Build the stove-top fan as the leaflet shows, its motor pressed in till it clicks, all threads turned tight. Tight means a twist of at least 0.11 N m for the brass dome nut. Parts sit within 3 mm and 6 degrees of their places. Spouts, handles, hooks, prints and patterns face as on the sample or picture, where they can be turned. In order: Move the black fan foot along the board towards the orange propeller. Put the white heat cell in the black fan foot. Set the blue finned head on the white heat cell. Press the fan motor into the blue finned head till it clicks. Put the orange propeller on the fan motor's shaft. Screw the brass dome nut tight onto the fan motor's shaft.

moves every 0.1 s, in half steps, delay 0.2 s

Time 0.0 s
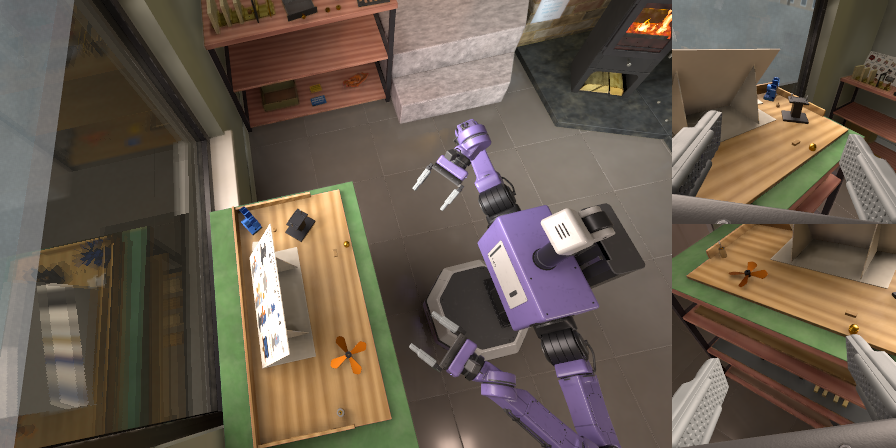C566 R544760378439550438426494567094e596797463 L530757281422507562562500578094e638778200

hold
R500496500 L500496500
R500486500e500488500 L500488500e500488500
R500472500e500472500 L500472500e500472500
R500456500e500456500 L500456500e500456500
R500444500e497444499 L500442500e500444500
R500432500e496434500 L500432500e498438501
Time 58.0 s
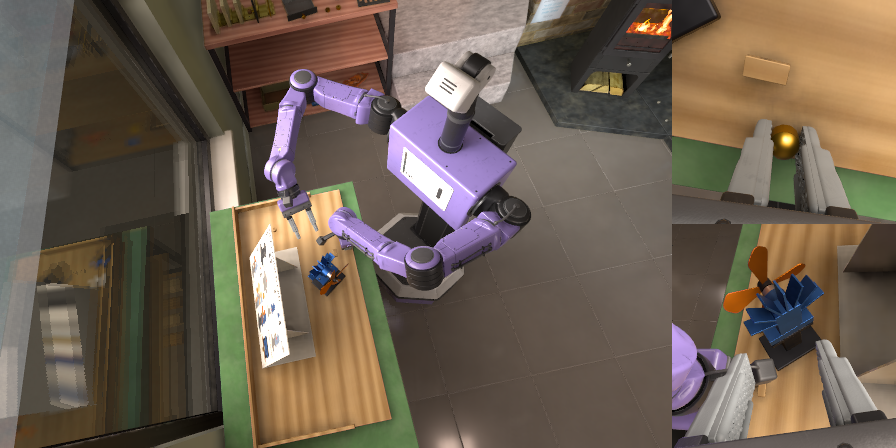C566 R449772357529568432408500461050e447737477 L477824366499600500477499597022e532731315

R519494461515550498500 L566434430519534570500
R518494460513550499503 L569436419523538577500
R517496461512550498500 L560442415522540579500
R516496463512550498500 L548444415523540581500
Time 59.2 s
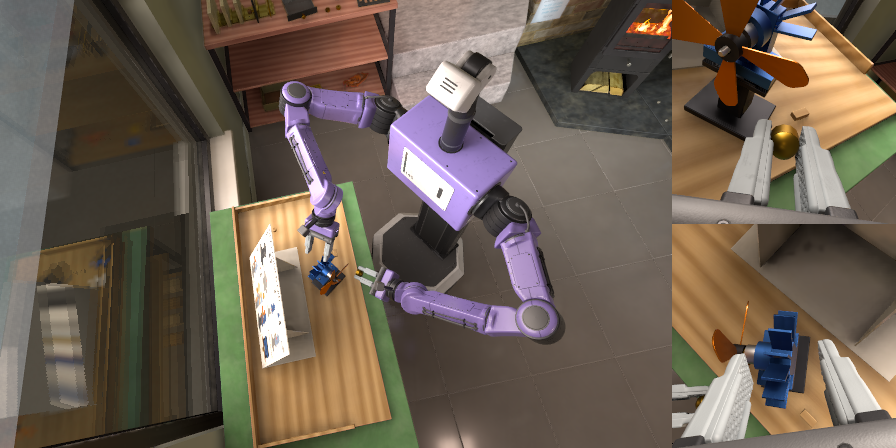C566 R457772339478583449410504544053e444720447 L488800332423542549546482587022e596732281

R496540489506522499500 L436474465513524550500
R493544495 L443482493508516535500
R493546495 L463490507506508519500
R492542493
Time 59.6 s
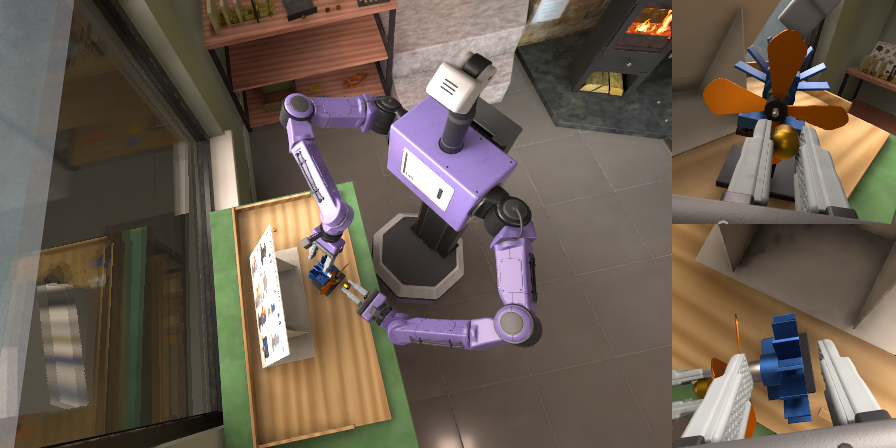C566 R457778334467587463426500567053e447716433 L476795321425505566566497575022e586741281

R496532493 L493498504
R498518497500500500460
R499508498500500500460
R500502500500500500468
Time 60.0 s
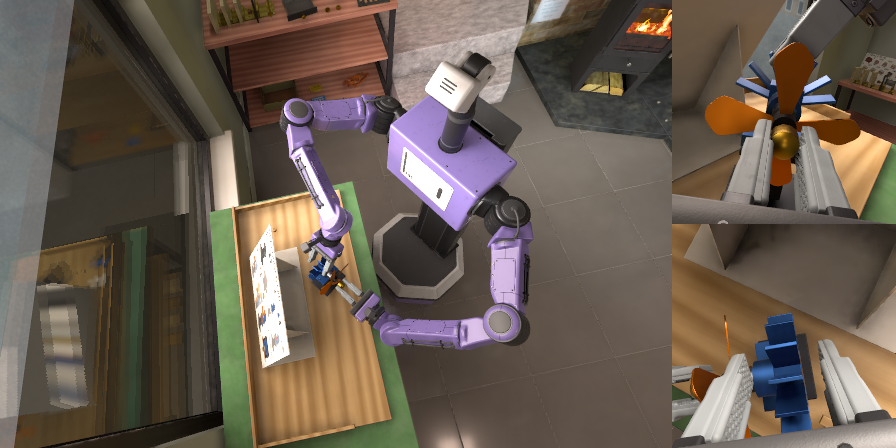C566 R456785333466587464427500568048e446719430 L473794322426499568568499574022e581745281

hold
hold
hold
L498498501
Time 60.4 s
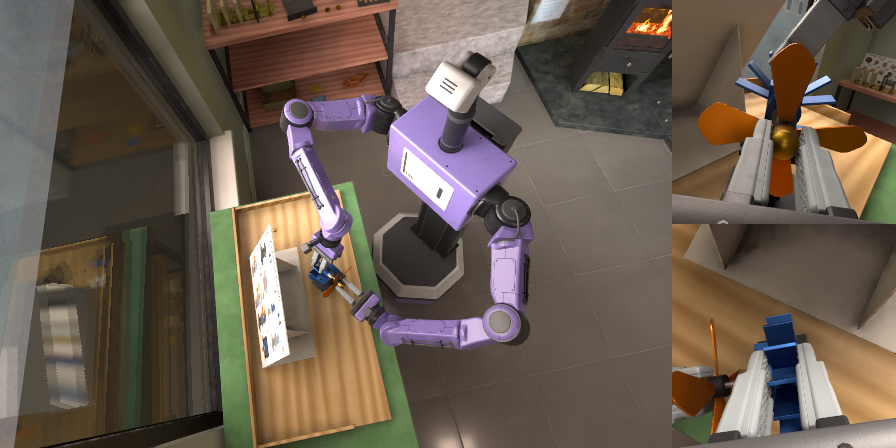C566 R456785333466587464427500568023e446720430 L473794322426499568568499574022e581745281

L497498502497500499500
L496496505496500498500
L492498507
L492498509
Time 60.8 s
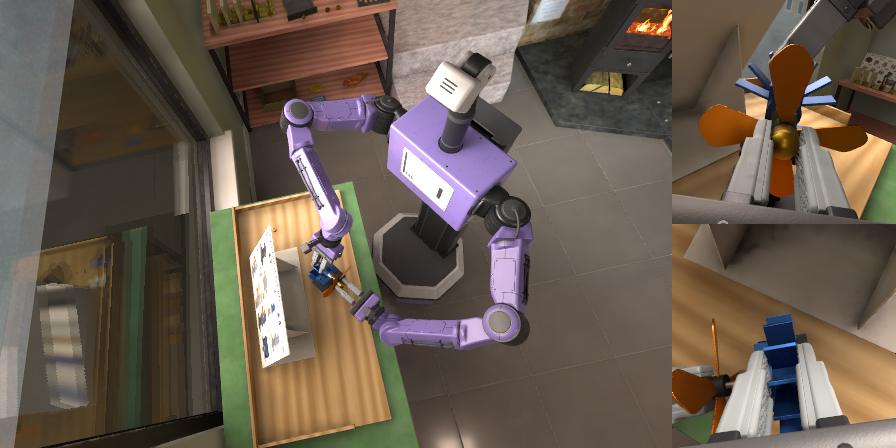C566 R456785333466587464427500568023e446720430 L473794322426500568568499574022e581745281

L489500509
L491500508
hold
hold
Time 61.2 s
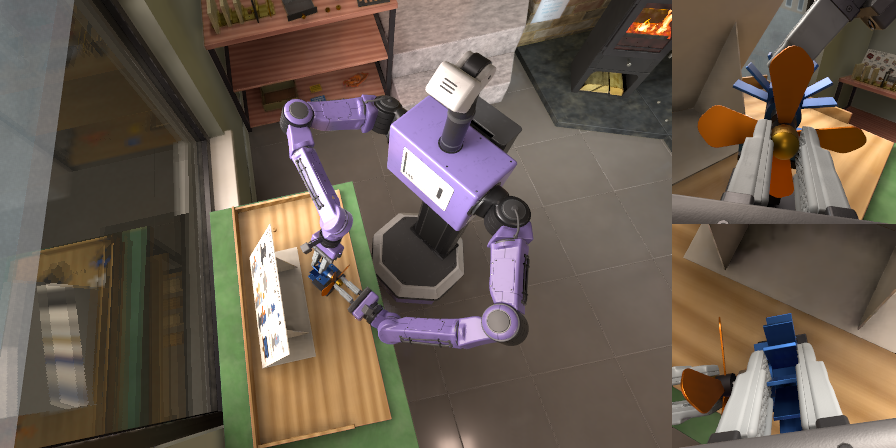C566 R456785333466587464427500568023e446720430 L471794323427501568568500573022e580744281

hold
L497500502467500530500
L497500502433500561500
L497500502403500588500
L498500501391502599500
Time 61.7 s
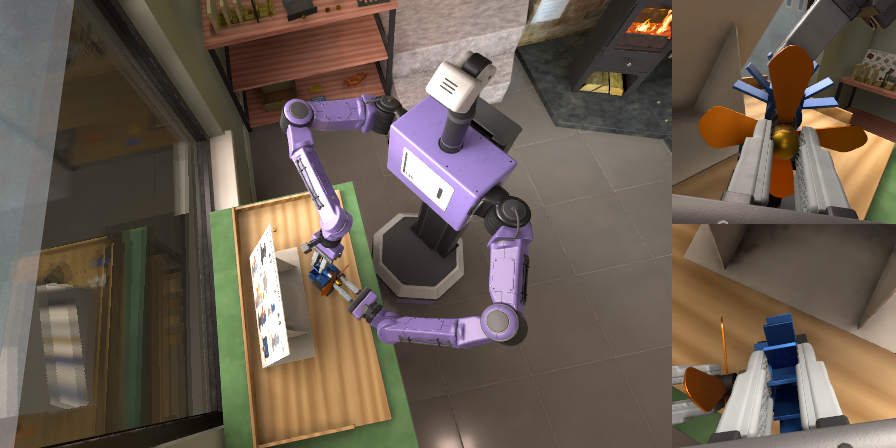C566 R456785333466587464427500568023e446720430 L471794323427501568568503573022e580744281

L498500501386502604500
L498500501385502605500
L499500503385502605500
L499500503385502605500
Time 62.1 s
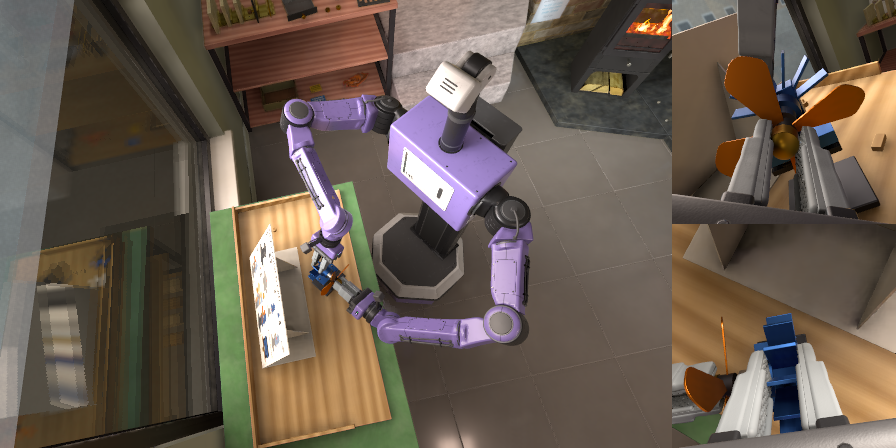C566 R456785333466587464427500568023e446720430 L471794323426501567550568554022e582748281

L499500503386504604500
L499500503385504602500
L499500503385504602500
L498500501384502603500
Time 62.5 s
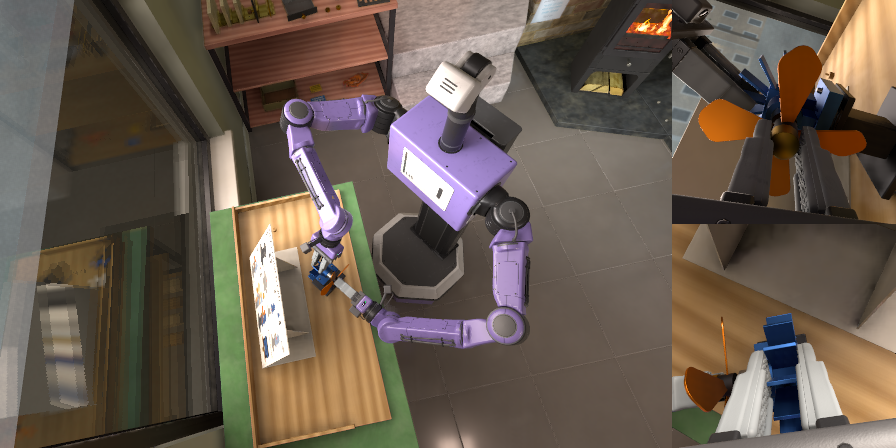C566 R456785333466587464427500568023e446720430 L471794324426501567500600500022e585753281

L498500501384502603500
L498500501385502605500
L498500501385502605500
L498500501385502605500
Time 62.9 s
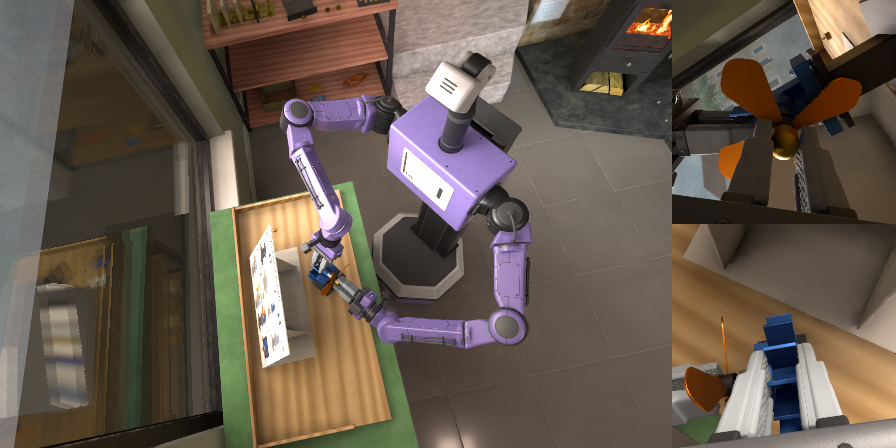C566 R456785333466587464427500568023e446720430 L471794324426501568451568446022e587757282

L498500501386502604500
L499500503392502598500
L499498503420502573500
hold
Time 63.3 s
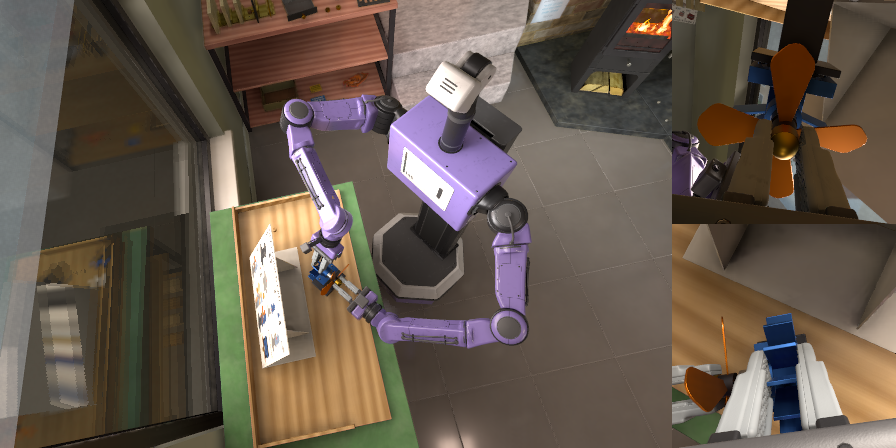C566 R456785333466587464427500568023e446720430 L471794324426501568433492427022e589762283

hold
hold
L499500503498500501500
hold
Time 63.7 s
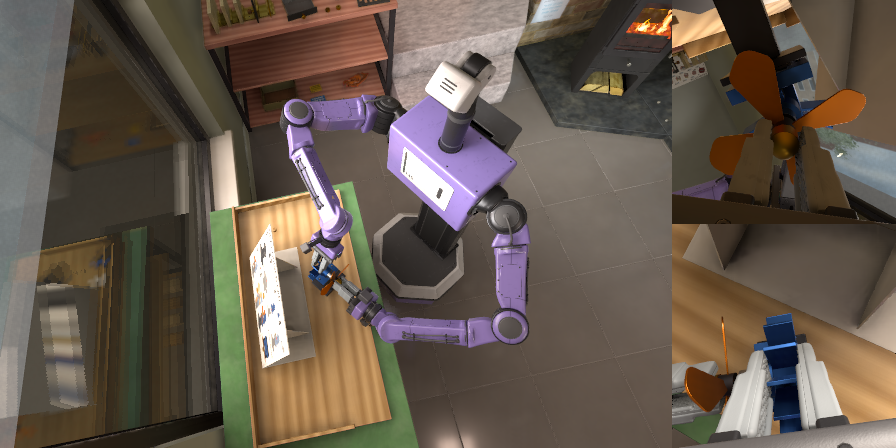C566 R456785333466587464427500568023e446720430 L471794324426501567442448437022e591765284

hold
hold
L499500503533500470510
L499500503568500438500
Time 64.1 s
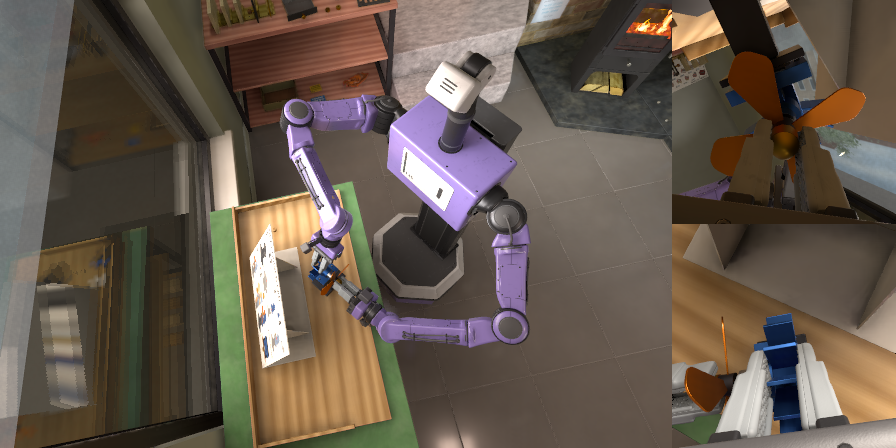C566 R456785333466587464427500568023e446720430 L471794324426501567443447438022e591766284

L498500501597500411500
R500502500 L499500498608500399500
L499500498612498397500
L500500500612498397500
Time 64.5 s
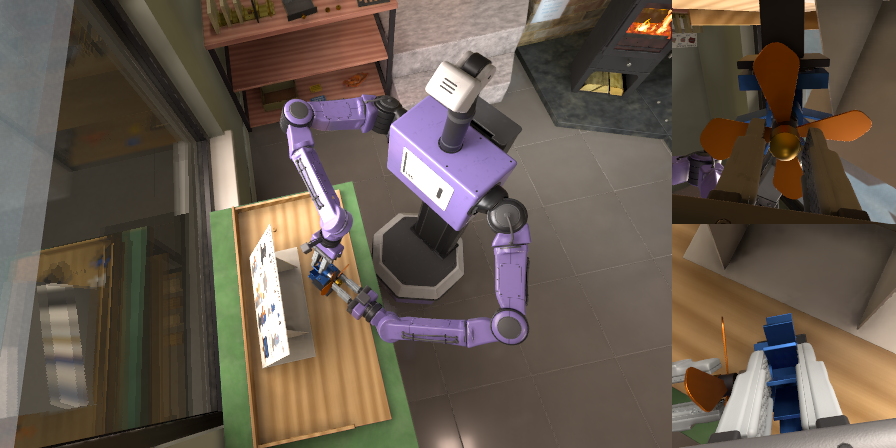C566 R456785333466587464427500568023e446720430 L471794324426501567433489427032e590763283

L500500500612498397500
L500500500612498397500
L501500497614498396500
L501500497614498396500
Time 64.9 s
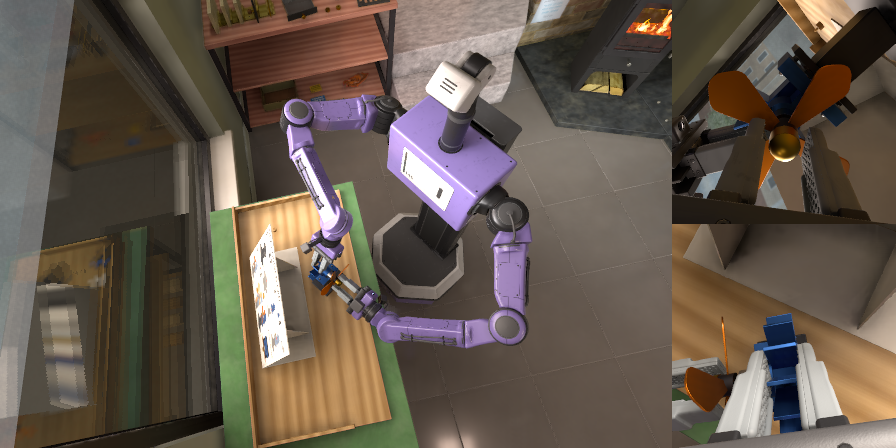C566 R456785333466587464427500568023e446720430 L470794324426501568449564443032e587758282

L500500500614498396500
L500498500614498396500
L500500500612498397500
L500500500612498397500
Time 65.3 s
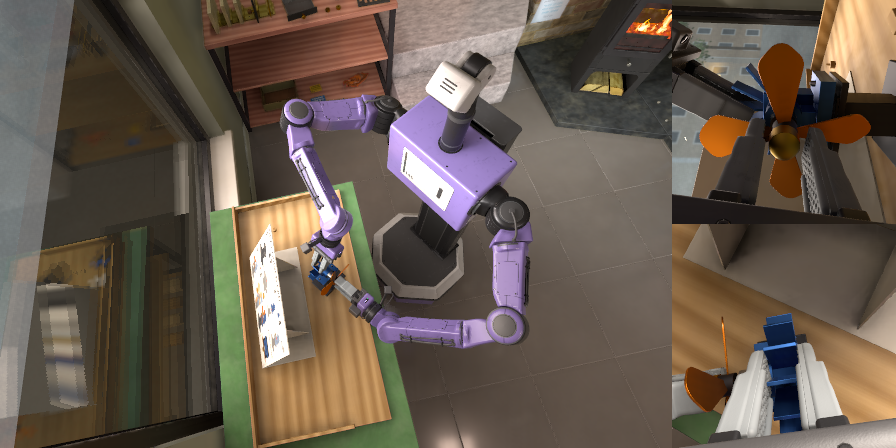C566 R456785333466587464427500568023e446720430 L471794324426501568498600495032e585753282

L500500500612498397500
L500500500614498396500
L499500498614498396500
L500500500614498396500
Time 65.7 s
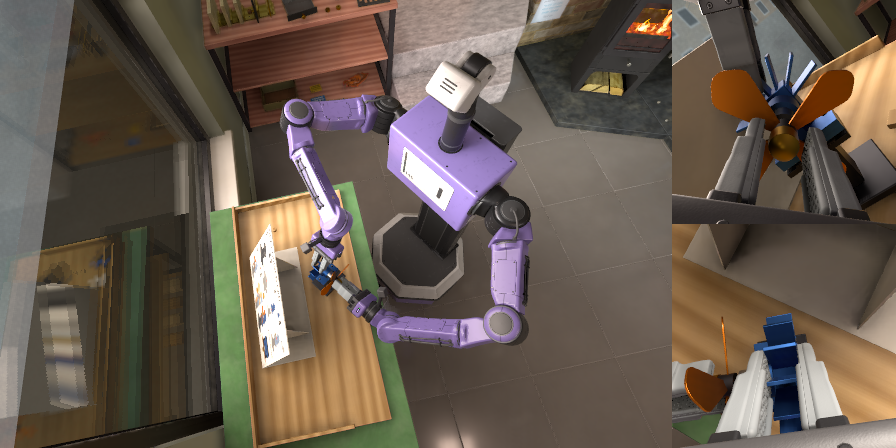C566 R456785333466587464427500568023e446720430 L471794324426501568547572550032e582748281

L499500498614498396500
L500500500614498396500
L500500500614498396500
L500500500612498397500
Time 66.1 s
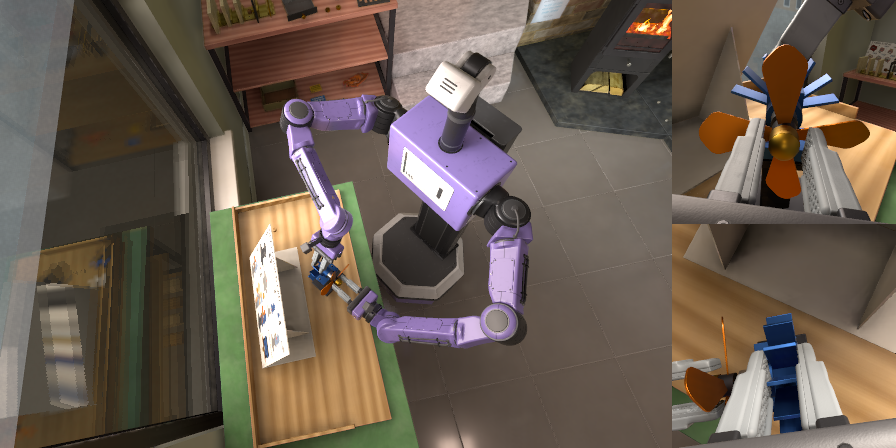C566 R456785333466587464427500568023e446720430 L471794324426501568568499574032e579744282

L500500500612498397500
L500500500611498396500
L500500500614498396500
L499498498602498405469
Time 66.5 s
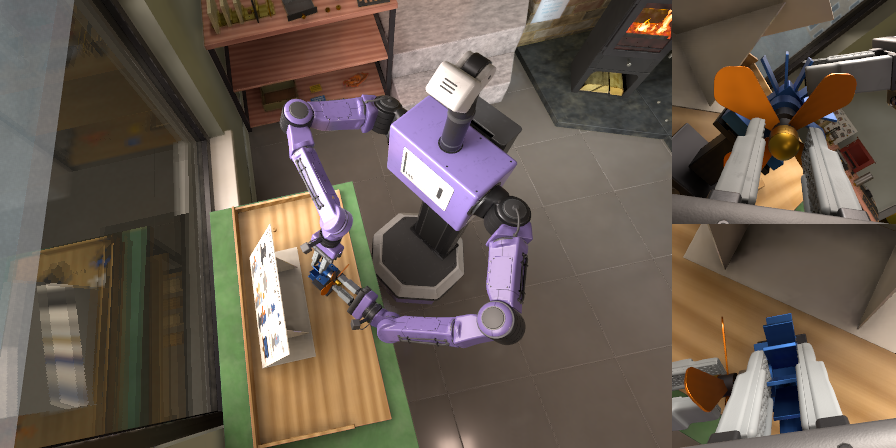C566 R456785333466587464427500568023e446720430 L471794324426501568545426550032e577741282

L500500500547498457500
L500500500480500518500
L500500500427502567500
L500500500400502591500
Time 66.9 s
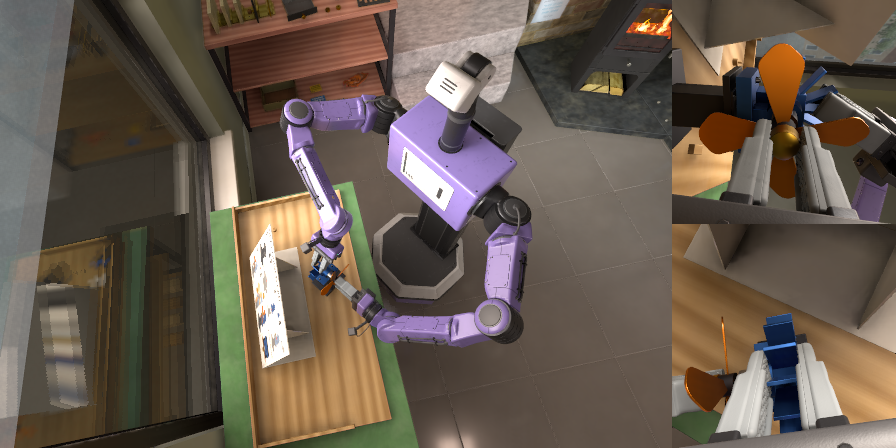C566 R456785333467587464427500568023e446720430 L471794324426501568507401510022e574738283

L500500500391502599500
L500500500388502603500
L500500500388502603500
L500500500388504603500
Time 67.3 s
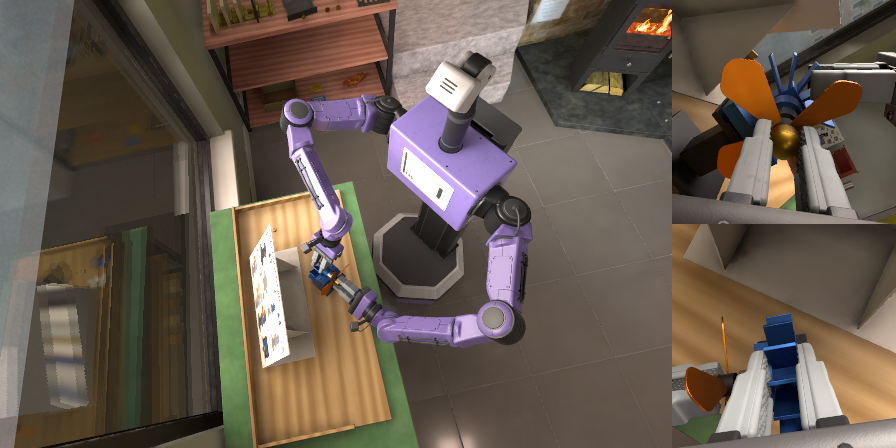C566 R456785333466587464427500568023e446720430 L471794324426501567548431554022e576740282

L500500500388504603500
L500500500386504604500
L500500500386502604500
L500500500386502604500
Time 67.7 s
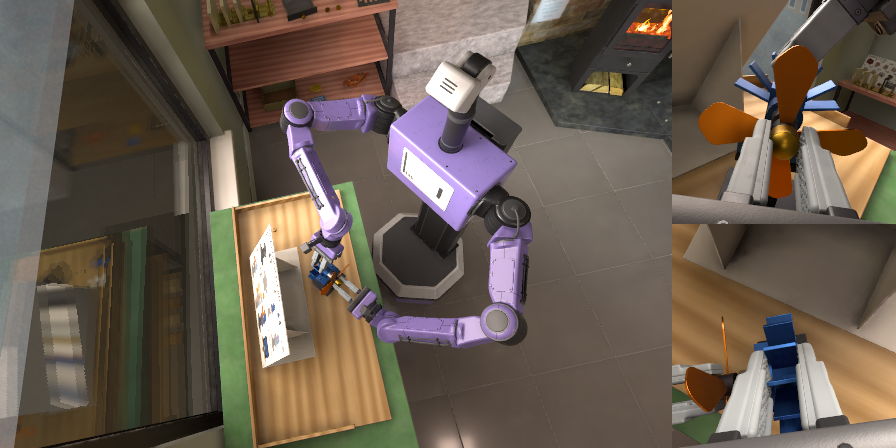C566 R456785333466587464427500568023e446720430 L471794324426501567567504574022e579744282

L500500500387502601500
L500500500387504601500
L500500500385504602500
L500500500385504602500
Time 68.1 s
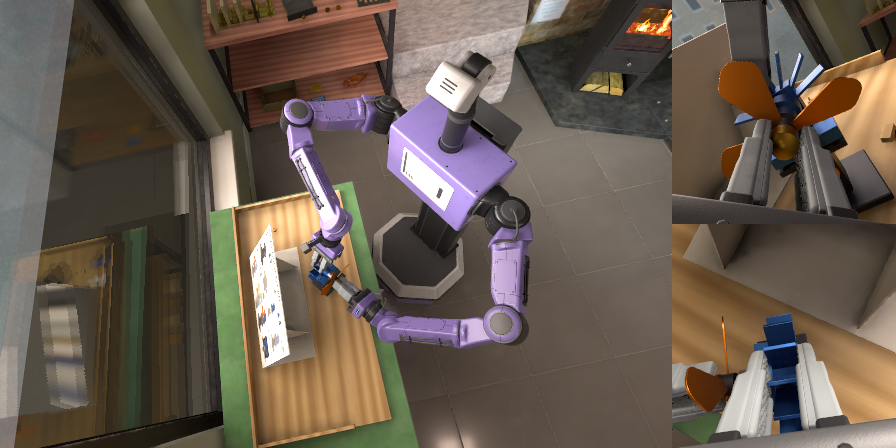C566 R456785333466587464427500568023e446720430 L471794324426501567544576548022e582748281

L500500500385502602500
L500500500385502602500
L500500500387502601500
L500500500387502601500
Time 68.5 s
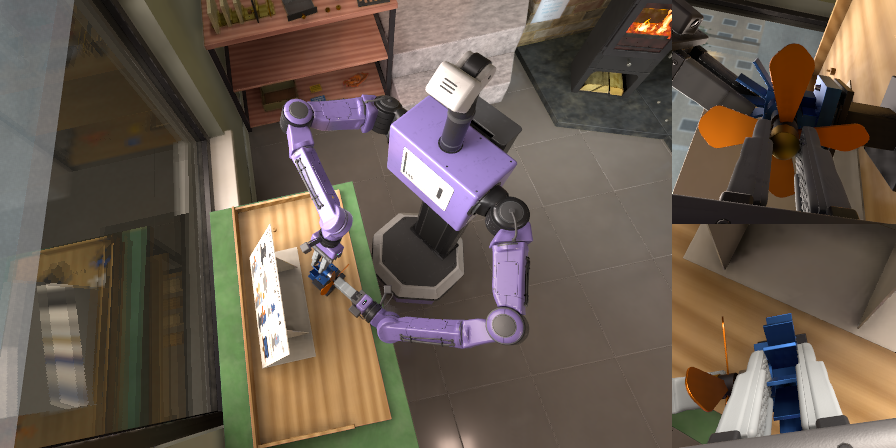C566 R456785333467587464427501568023e446720430 L471794324426501567500600499022e584753282

L500500500387502601500
L500500500385502602500
L500500500385502602500
L500500500385502602500
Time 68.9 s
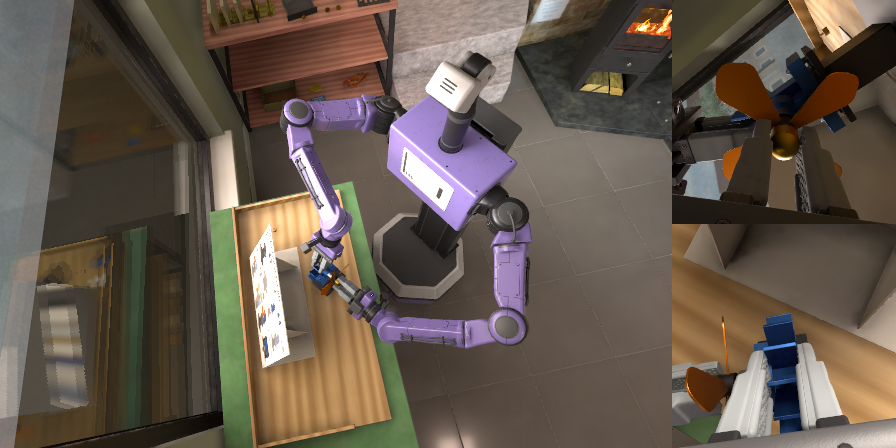C566 R456785333467587464427500568023e446720430 L471794324426501568447561441022e587757282

L500500500386502604500
L498500501388502603500
L498500501388502603500
L498500501394502597500
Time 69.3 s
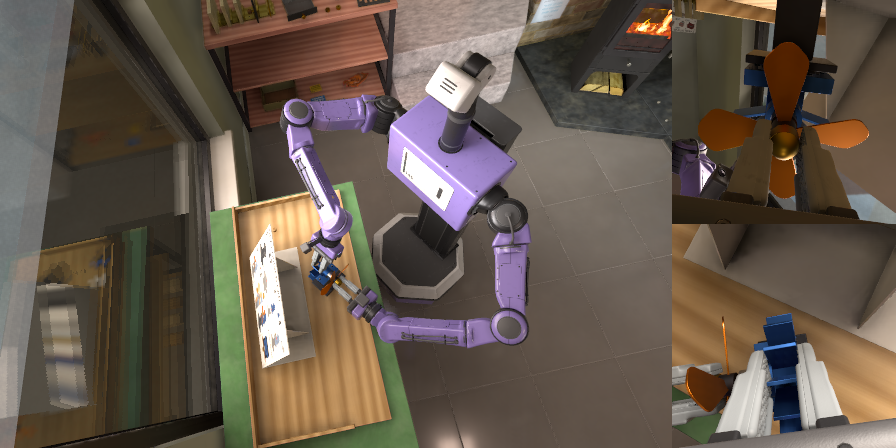C566 R456785333467587464427500568023e446720430 L471794324426501568433483427022e589762283

L500500500420502570500
L500500500453502543500
hold
hold
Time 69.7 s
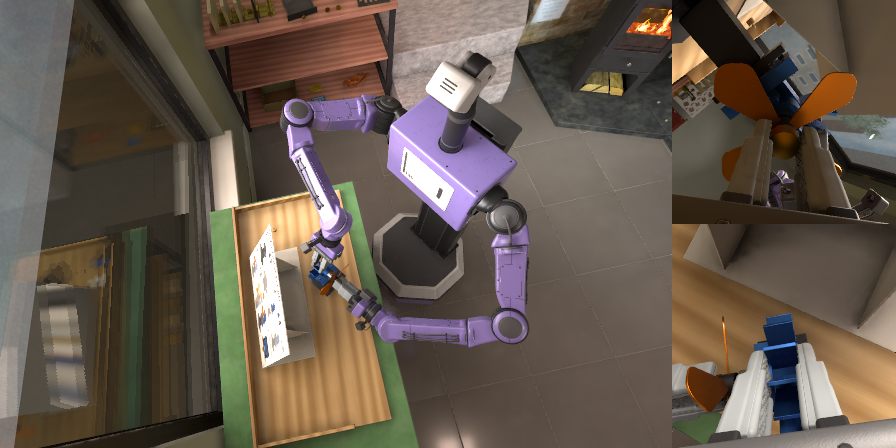C566 R456785333466587464427500568023e446720430 L470794324426501567456423453022e591767285

hold
hold
L500500500532500468510
L500500500564500438509
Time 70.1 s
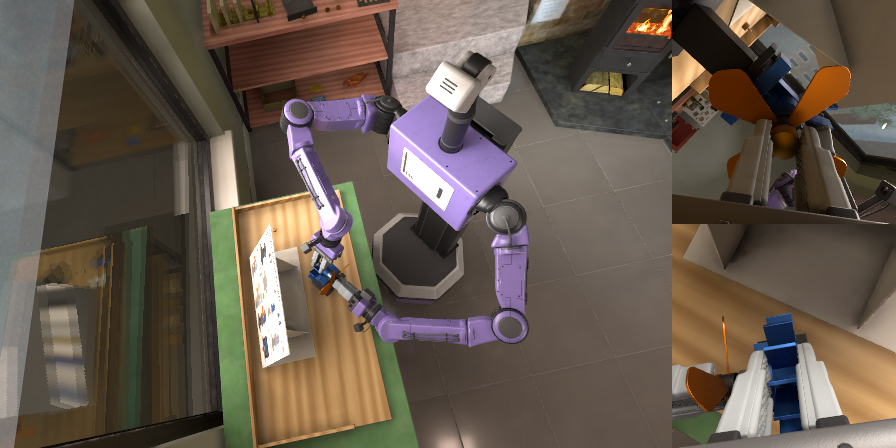C566 R456785333466587464427500568023e446720430 L470794324426501567460419457022e591768285

L500500500593498413500
L500500500606498403500
L500500500610498398500
L500500500612498397500
